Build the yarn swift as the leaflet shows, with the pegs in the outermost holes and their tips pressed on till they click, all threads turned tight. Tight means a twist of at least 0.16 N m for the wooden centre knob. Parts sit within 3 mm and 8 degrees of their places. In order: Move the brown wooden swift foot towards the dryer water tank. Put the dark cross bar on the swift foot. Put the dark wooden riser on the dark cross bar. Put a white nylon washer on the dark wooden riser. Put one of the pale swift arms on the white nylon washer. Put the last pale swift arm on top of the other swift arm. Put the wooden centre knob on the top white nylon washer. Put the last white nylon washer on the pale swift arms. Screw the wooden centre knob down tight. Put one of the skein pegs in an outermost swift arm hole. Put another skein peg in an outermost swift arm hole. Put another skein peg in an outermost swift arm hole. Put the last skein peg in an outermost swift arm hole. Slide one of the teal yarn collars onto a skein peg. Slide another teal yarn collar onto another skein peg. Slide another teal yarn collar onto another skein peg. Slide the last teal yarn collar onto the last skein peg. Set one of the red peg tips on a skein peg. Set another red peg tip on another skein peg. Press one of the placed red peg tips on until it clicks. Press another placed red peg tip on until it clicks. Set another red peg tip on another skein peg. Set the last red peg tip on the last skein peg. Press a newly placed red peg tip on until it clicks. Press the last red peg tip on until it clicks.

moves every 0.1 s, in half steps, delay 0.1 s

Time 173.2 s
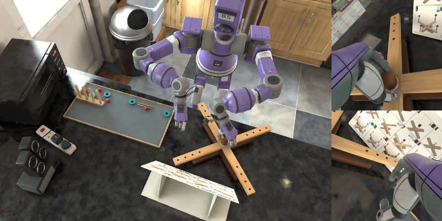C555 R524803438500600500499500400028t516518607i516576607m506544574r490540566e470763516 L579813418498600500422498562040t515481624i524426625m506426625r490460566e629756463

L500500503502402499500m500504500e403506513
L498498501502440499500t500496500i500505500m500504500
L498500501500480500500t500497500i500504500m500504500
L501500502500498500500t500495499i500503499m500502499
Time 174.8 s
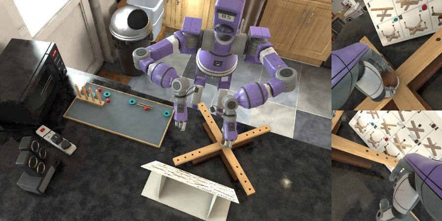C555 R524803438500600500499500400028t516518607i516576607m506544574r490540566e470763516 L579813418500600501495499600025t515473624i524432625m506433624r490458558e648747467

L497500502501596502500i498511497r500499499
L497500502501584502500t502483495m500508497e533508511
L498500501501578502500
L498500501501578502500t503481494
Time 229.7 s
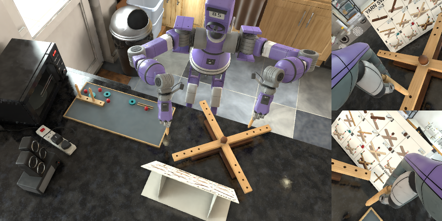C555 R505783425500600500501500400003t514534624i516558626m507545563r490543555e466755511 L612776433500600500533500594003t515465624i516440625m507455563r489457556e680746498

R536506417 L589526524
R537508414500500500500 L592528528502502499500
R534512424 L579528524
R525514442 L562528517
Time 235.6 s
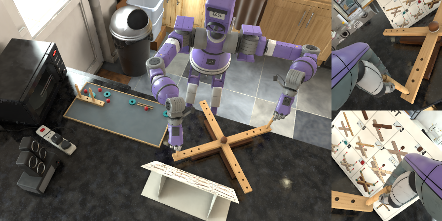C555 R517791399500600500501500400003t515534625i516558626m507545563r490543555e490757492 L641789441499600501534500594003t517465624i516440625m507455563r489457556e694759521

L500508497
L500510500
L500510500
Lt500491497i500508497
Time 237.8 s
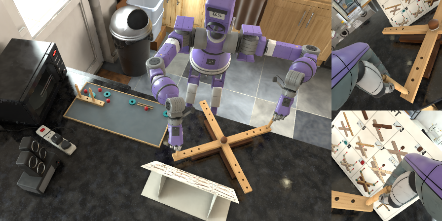C555 R517791399500600500501500400003t515534625i516558626m507545563r490543555e490757492 L641790441500600501533499594003t515465624i516440625m507455563r489457556e694760520

hold
hold
L500492500
L500486500
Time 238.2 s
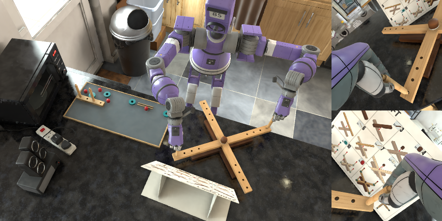C555 R517791399500600500501500400003t515534625i516558626m507545563r490543555e490757492 L641791441500600501533499594003t515465624i516440625m507455563r489457556e694760521

L500488500498500501500
L500496497498500504500
hold
hold
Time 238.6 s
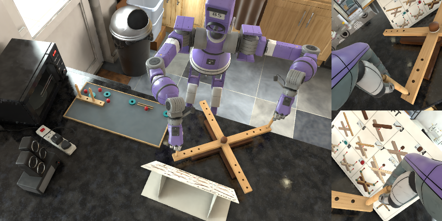C555 R517791399500600500501500400003t515534625i516558626m507545563r490543555e490757492 L641789440498600500533500594003t515465624i516440625m507455563r489457556e694760521

hold
hold
L497498507496500498500
L494498512492500496500
L495498506494500495500
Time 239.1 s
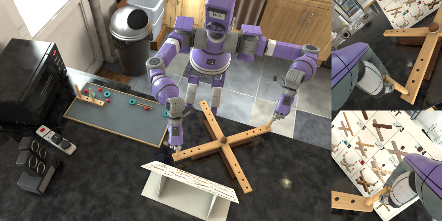C555 R517791399500600500501500400003t515534625i516558626m507545563r490543555e490757492 L641789441499600499533501594003t515465624i516440625m507455563r489457556e694760521

L498498501
hold
hold
hold
L498502501
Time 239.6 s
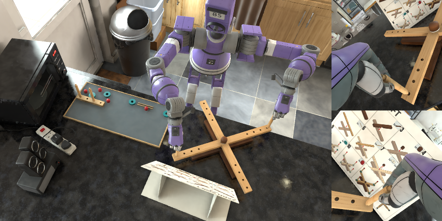C555 R517791399500600500501500400003t515534625i516558626m507545563r490543555e490757492 L640788442501600496533503594003t515465624i516440625m507455563r489457556e695760522

L498504501
L500506500
L502506499
L502508499
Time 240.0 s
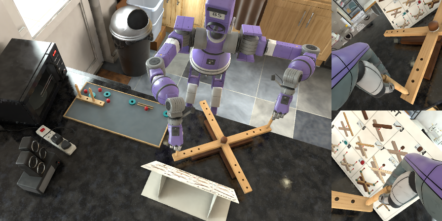C555 R517791399500600500501500400003t515534625i516558626m507545563r490543555e490757492 L640789442501600496534503594003t515465624i516440625m507455563r489457556e695760522

L500510500
L500508500
hold
hold
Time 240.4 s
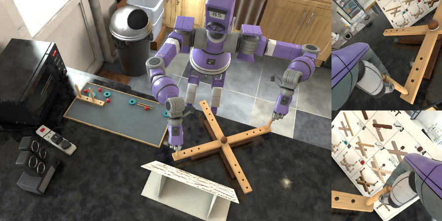C555 R517791399500600500501500400003t515534625i516558626m507545563r490543555e490757492 L640791442501600496534503594003t515465624i516440625m507455563r489457556e695760522

L500494500
L500490500
L500490500501500502500
L502494499504500502500
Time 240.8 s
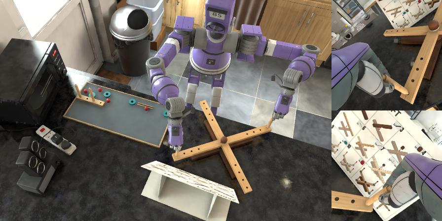C555 R517791399500600500501500400003t515534625i516558626m507545563r490543555e490757492 L640790442501600497533503594003t515465624i516440625m507455563r489457556e695760522

L502498499504500502500
L502498499504500502500
hold
hold
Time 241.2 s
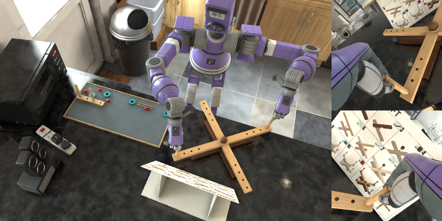C555 R517791399500600500501500400003t515534625i516558626m507545563r490543555e490757492 L641789442499600500533501594003t515465624i516440625m507455563r489457556e694760522

hold
L500502500
L500506500
L500510500
L500510500
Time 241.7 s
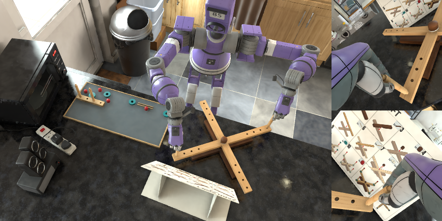C555 R517791399500600500501500400003t515534625i516558626m507545563r490543555e490757492 L641790442499600500533501594003t515465624i516440625m507455563r489457556e694760522

L500508500
hold
hold
hold
R500506500 L500506500
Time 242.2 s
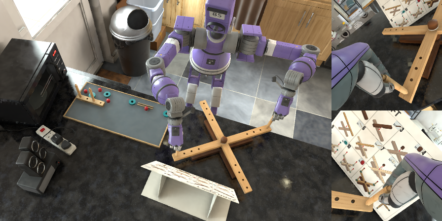C555 R517791399500600500501500400003t515534625i516558626m507545563r490543555e490757492 L641791442499600500533501594003t515465624i516440625m507455563r489457556e695760522

R500510500 L500510500
R500512500 L500512500
R500510500 L500510500
L500506500
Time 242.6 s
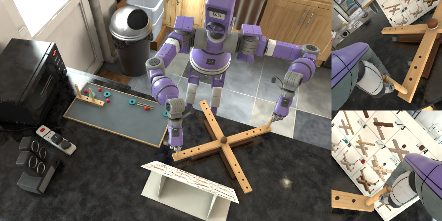C555 R517793399500600500501500400003t515534625i516558626m507545563r490543555e489758492 L641793442499600500533501594003t515465624i516440625m507455563r489457556e695761522

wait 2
Rt500506498i501495498 Lt500496499i501505499
Rt500501500i500499500 Lt500499500i500501500
Rt500499500i500501500 Lt500501500i500499500
Rt500498500i500501500 Lt500502500i500498500
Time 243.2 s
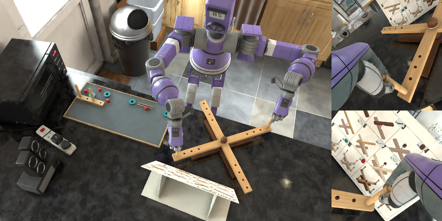C555 R517793399500600500501500400004t515533624i516559626m507545563r490543555e489758492 L641794442499600500533501594004t515466624i516439625m507455563r489457556e695761522

Rt500498500i500502500 Lt500502500i500498500
Rt500497500i499503500 Lt500503500i500497500
Rt500493500i499508500m500498503r500498504 Lt500506500i499495500m500501504r500501504
Rt500495500m500497505r500499505 Lr501502506
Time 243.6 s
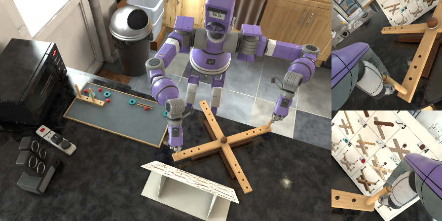C555 R517793399500600500501500400007t515531625i516561626m507545563r490543555e489758492 L641794442499600500533501594007t515468624i516437625m507455563r489457556e695761522

Rm500499507r500499506 Lt500504500m500501508r501503507
Ri500501500m500500504r500499506 Li500499500m500500505r500501505
Rm500500503r500499505 Lt500501500m500500504r500500504
Rm499500502r500499504 Lm500500502
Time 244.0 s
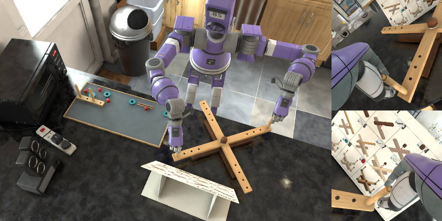C555 R517793399500600500501500400015t515526625i515569626m507543569r490541562e489758492 L641794442499600500533501594014t515473624i515432625m507456570r490460563e695761522

Lm500500502r500500502
Rm500500502 Lm500500502
Rm500500502 Lm500500502
Lm500500502
Rm500501502
hold
R498484501 L500496500
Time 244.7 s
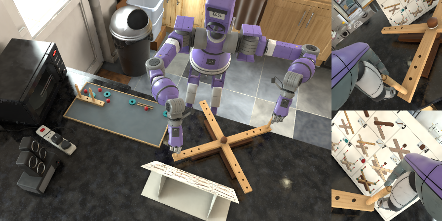C555 R517793399500600500501500400015t515526625i515568626m506542573r490540566e489758492 L641794442499600500533501594014t515474624i515432625m507457574r490460566e695761522

R497458502 L500488500
R488432511 L499470498
R474416522500498500500 L496452498
R472432523 L479444495t500498500i500502500
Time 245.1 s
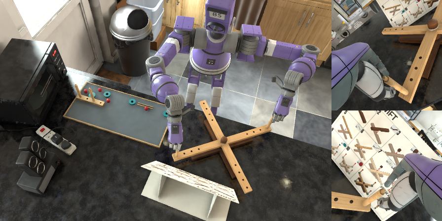C555 R516785400500600500501500400015t515526625i515568626m507543574r490540566e489754493 L641790441499600500533501594014t515474624i515432625m507457574r490460566e694760521

R484466512 L456444490t501493499i501506499m500500498r500500498
L437458481t500498500i500502500m499500500r501500500
R500500497 L420474474t500501500i500499500r500500501
L412496474r500500501
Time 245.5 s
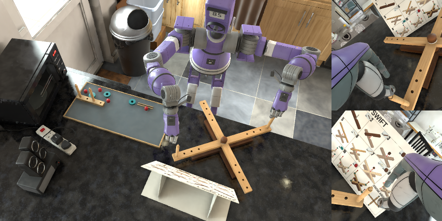C555 R512776403501600500502500400015t515526625i515568626m507543574r490540566e487750494 L634780440499600499533501594009t515470624i516436625m507457573r490460565e691756513

L415520478m500500501e462482441
R501500502 L420538479e464488450
L426548479
L438546483
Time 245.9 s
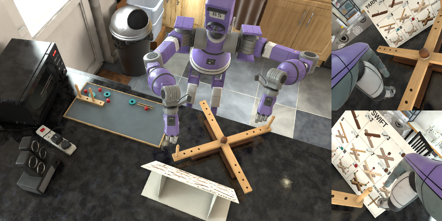C555 R512776403500600500502500400015t515526625i515568626m507543574r490540566e487750494 L613782434500600500533500594013t515473624i516433625m506457574r490460566e682752499

L456532487
L476518495
L492508499
hold
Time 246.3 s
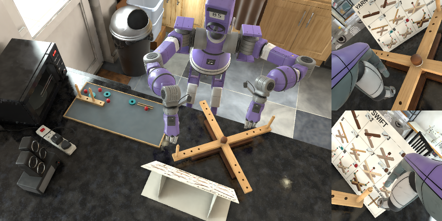C555 R512776403500600500502500400015t515526625i515568626m507543574r490540566e487750494 L603790431499600500533500594013t515473624i515433625m506457574r490460566e676753492

hold
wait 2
B500500499
B500497494
B501492485
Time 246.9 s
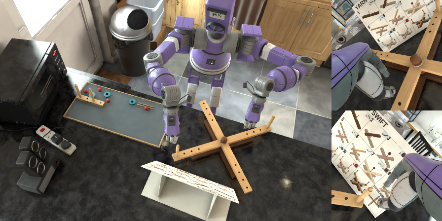C555 R512776403500600500502500400015t515526625i515568626m507543574r490540566e487750494 L603790431499600500533501594013t515473624i515433625m506457574r490460566e676753492

B502487474
R493502500500500500500 B502482463
B502477454
B503472445
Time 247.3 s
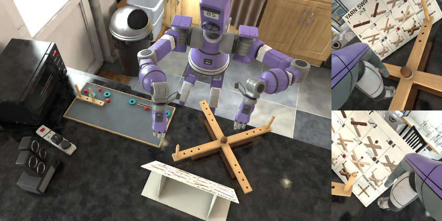C555 R495776408500600500494500400015t515526625i515568626m507543574r490540566e476750502 L588790429499600500540501591013t515473624i515433625m506457574r490460566e665753485

L497498502 B503469439
R497500500 B503467434
B503465431
B502464428
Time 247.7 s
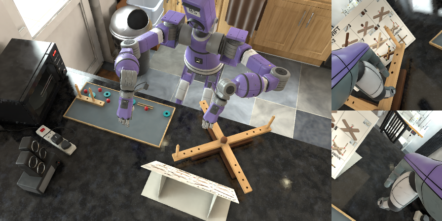C555 R453776427500600500476500403015t515526625i515568626m507543574r490540566e453750522 L549790431499600500556500583013t515473624i515433625m506457574r490460566e635753471

B502465429
B503465430
B503468435
B502470439
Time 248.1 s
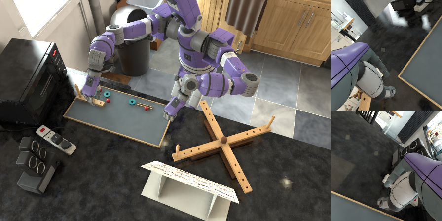C555 R410776460500600500455500411015t515526625i515568626m507543574r490540566e430750552 L504790442499600500573500568013t515473624i515433625m506457574r490460566e597753463

B502473445
B502477454
B502481463
L503502498500500500500 B502487473
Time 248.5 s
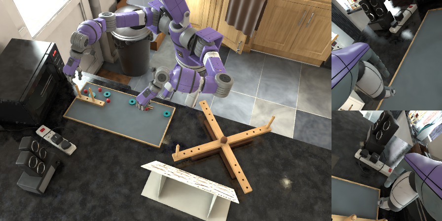C555 R382776490500600500441500419015t515526625i515568626m507543574r490540566e418750578 L472790457499600500584500555013t515473624i515433625m506457574r490460566e567753462

B501493484
L503500498
hold
hold
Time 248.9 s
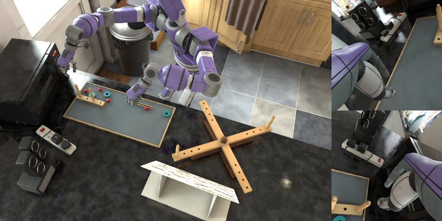C555 R374776501500600500437500423015t515526625i515568626m507543574r490540566e415750587 L462790463500600500586500550013t515473624i515433625m506457574r490460566e557753463

hold
hold
hold
hold
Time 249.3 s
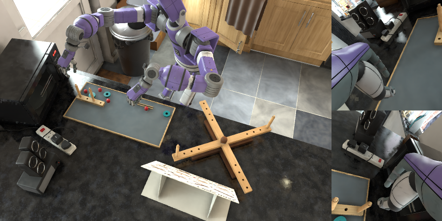C555 R375776501500600500437500423015t515526625i515568626m507543574r490540566e415750586 L462790463499600500586500550013t515473624i515433625m506457574r490460566e558753462

R506500515 L487500507
R513500535 L469500515
R523500562 L444500525
R531500584 L426500534
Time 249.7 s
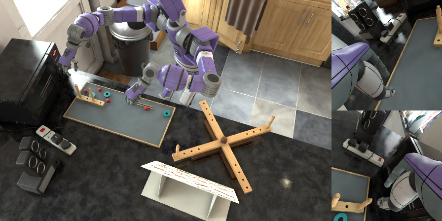C555 R376776503500600500437500423015t515526625i515568626m507543574r490540566e413751591 L460790464499600500586500550013t515473624i515433625m506457574r490460566e554752462

R535500596 L416502541
R539500602e493506606 L410502543e405486515
R540500600502502499500 L408502544e405486522
R537498592 L410500543e407490528
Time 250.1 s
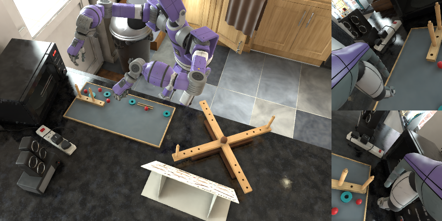C555 R384776524499600500436499423015t515526625i515568626m507543574r490540566e410754614 L441790473500600500586500550013t515473624i515433625m506457574r490460566e535750464

R526500567 L410502540e409492534
R518500546 L407502542
R506500523 L407502542498498501500
L409502541
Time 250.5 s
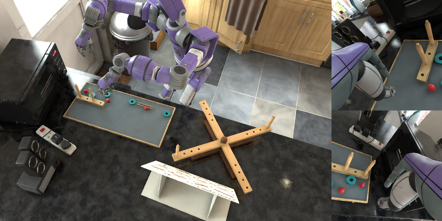C555 R390776540499600500436499423015t515526625i515568626m507543574r490540566e411755629 L421791482500600500586500550013t515473624i515433625m506457574r490460566e514749471

R500502500 L412504542
L416506538
L433516531
L454528521e465510537
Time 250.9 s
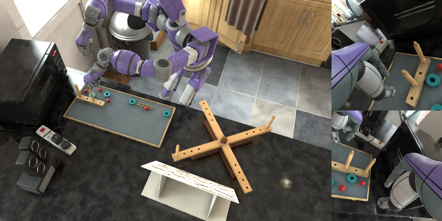C555 R390776541500600500436500423015t515526625i515568626m507543574r490540566e411755629 L401791491501600500586499551013t515473624i515433625m506457574r490460566e496750484

L477528509
L491520501
L499512498
hold
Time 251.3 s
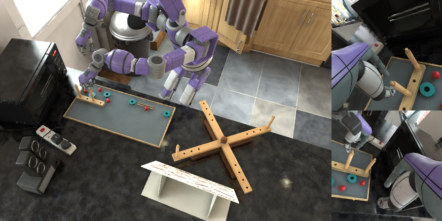C555 R390776541500600500436500423015t515526625i515568626m507543574r490540566e411755629 L395797494500600500586500551013t515473624i515433625m506457574r490460566e490752490

hold
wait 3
R502498499 L503500500
hold
hold
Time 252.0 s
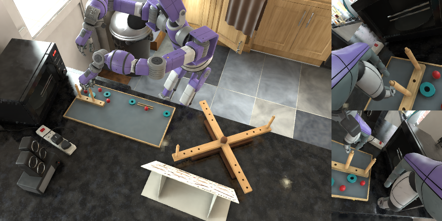C555 R390776541500600500436500423015t515526625i515568626m507543574r490540566e411755629 L395797494500600500586500551013t515473624i515433625m506457574r490460566e490752489

hold
L497520500
L497540500502500499500
L498544501
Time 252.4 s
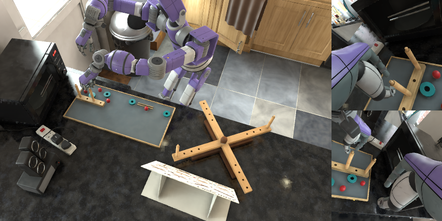C555 R390775541500600500436500423015t515526625i515568626m507543574r490540566e411755629 L395799494500600500586501551013t515473624i515433625m506457574r490460566e490753489

L500532500
L500518500
hold
hold
